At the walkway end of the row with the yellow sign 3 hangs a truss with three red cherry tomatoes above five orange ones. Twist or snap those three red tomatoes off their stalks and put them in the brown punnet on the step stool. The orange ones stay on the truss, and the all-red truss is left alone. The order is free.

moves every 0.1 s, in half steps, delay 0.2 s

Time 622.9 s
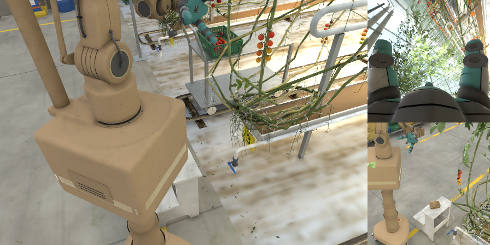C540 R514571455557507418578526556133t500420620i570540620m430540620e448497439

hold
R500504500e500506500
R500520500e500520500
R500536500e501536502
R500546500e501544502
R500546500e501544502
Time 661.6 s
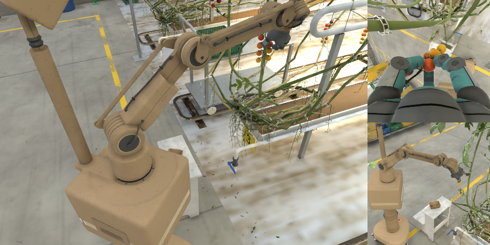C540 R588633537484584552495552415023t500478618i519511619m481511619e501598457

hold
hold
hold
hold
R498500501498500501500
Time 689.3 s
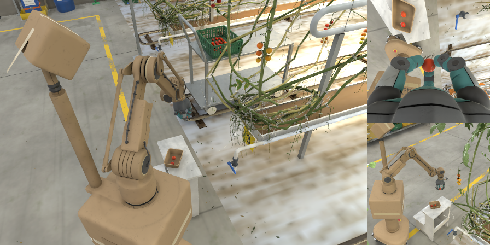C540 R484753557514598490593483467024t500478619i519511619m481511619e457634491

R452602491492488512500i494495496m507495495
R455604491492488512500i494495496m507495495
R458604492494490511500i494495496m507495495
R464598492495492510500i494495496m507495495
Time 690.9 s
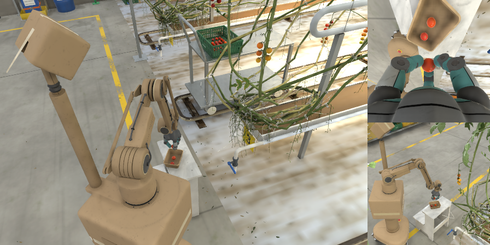C540 R466802553501598480598496482024t500478619i519511619m481511619e456670511

R500498500i495494496m506495496
Ri495494496m506495496
Ri495494496m506495496
Ri495494496m507495496
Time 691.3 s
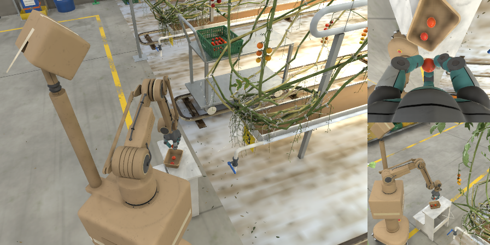C540 R466802553501598480598496482024t500478619i519511619m481511619e456670511

Ri495494496m507495496
R500504500i495494496m507495495
R500516500i495494496m506495495e500516500
R500532500i495494496m506495495e501532502
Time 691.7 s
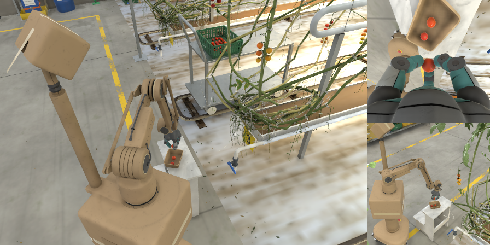C540 R466802553501598480598496482024t500478619i519511619m481511619e456670511

R500546500i495494496m506495496e501546502
R500550500i495494496m506495496e500550500
R502546499i495494496m506495496e500546500
R502538499i495494496m506495496e500540497
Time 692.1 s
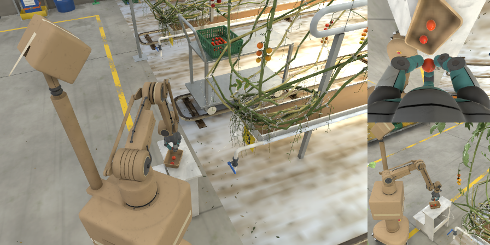C540 R466809553501598480598496482024t500478619i519511619m481511619e456678511

R500538500i495494496m506495496e500540497
R500538500t500506497i495494496m506495496e499540498
R500530500i495494496m506495496e500532497
R500514500i495494496m506495496
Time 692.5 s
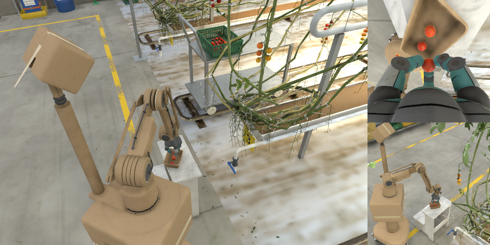C540 R466818553501598480598496482024t500478619i519511619m480511619e456687511

Ri495494496m506495496
Ri495494496m506495496
Ri495494496m506495496
Ri495494496m506495496
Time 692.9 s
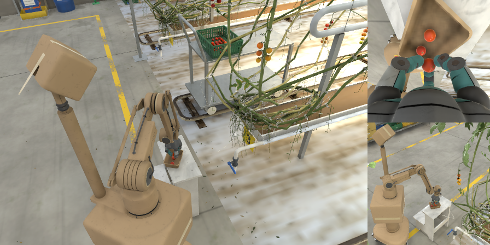C540 R466821553501598480598496482024t500478619i519511619m480511619e456689511

R500502497i495494496m506495496
R500510497i495494496m506495496
R500520497i495494496m506495496
R500532497i495494496m506495496
R500538497i495494496m506495496
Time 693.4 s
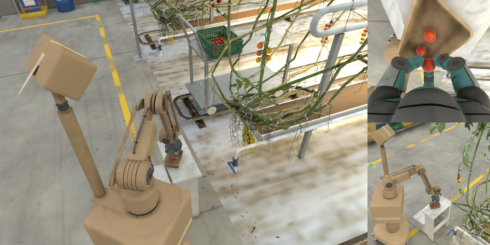C540 R466822553501598480598496482024t500478619i519511619m480511619e456689511

R500538497i495494496m506495496
R499532498501498502500i495494496m506495496
R500526500i495494496m506495496
R500518500i495494496m506495496
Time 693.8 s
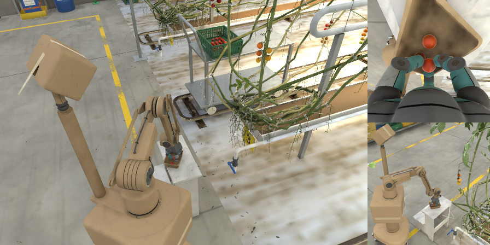C540 R466830553501598480598496482024t500478619i519511619m480511619e456697513

R500512500i495494496m506495496
R500506500i495494496m506495496
Ri495494496m506495496
R500500500i495494496m506495496
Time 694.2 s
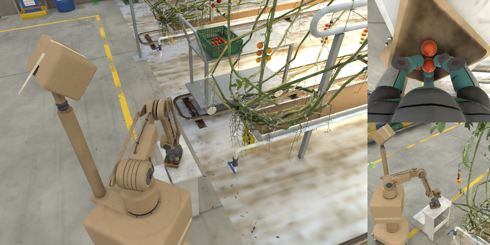C540 R466833553500598481598496483024t500478619i519511619m480511619e457700513

Ri495494496m506495496
Ri495494496m506495496
Rt500504498i496496497m505496497
Rt500501499i499499499m502499499
Rt500499500i501500500m499500500
hold
Rt500499500i501500500
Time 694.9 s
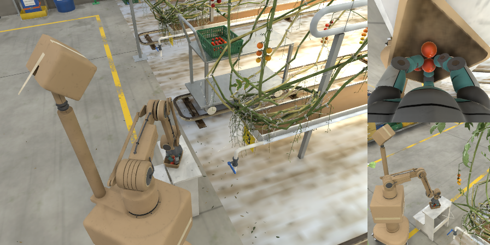C540 R466834553500598481598497483025t500477619i520511619m480512619e456700513

Rm499501500
Rt500499500i501501500
Rt500499500
hold
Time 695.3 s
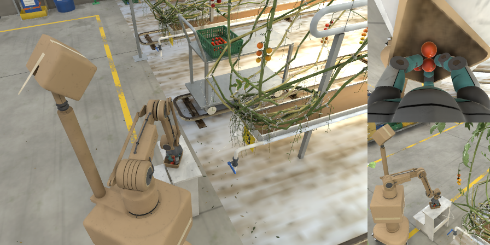C540 R466834553500598481598497483028t500476619i521512619m479512619e456700513

R499492498t500499500
R500482497t500499500i501501500m499501500
R502468499t500499500
R500456500t500499500
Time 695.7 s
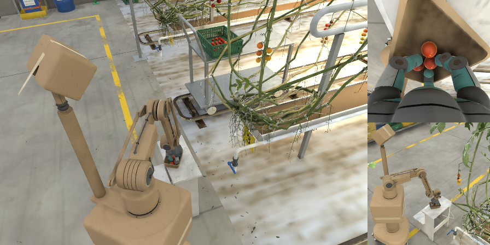C540 R466833553500598481598497483029t500475619i522513619m478513619e456699513

R500438500
R500424500
R500412500
R499406498
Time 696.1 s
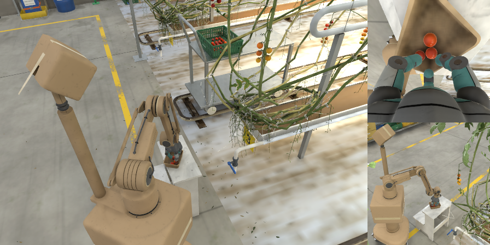C540 R466822553500598481598497483031t500474619i523513619m477513619e456688510

R499410498
R499418498
R500434500
R500448500
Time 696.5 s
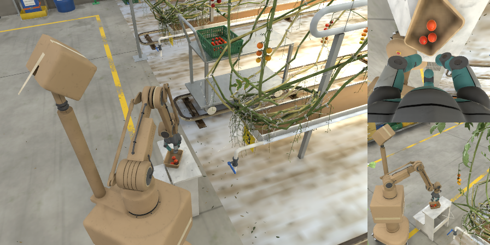C540 R466804552500598481598497483031t500474619i523513619m477513619e455672505

R502466499
R500478500
R500490500
hold
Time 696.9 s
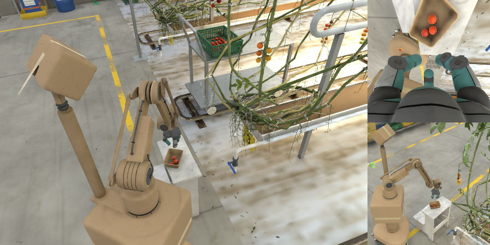C540 R466794552500598481598497483031t500474619i523513619m477513619e454666501

hold
hold
hold
hold
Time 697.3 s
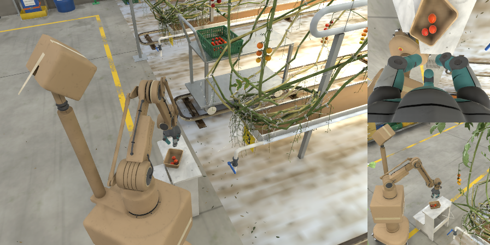C540 R466794553500598481598497483031t500474619i523513619m477513619e454665501

hold
hold
hold
hold
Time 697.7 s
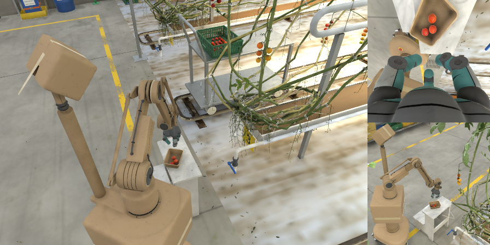C540 R466794553500598481598497483031t500474619i523513619m477513619e454665501

hold
hold
hold
hold
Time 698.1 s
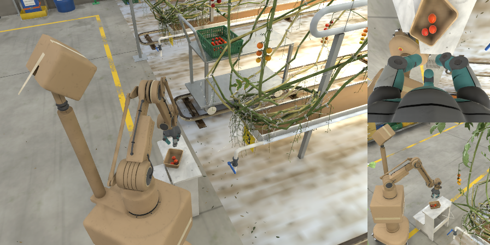C540 R466794553500598481598497483031t500474619i523513619m477513619e454665501

done
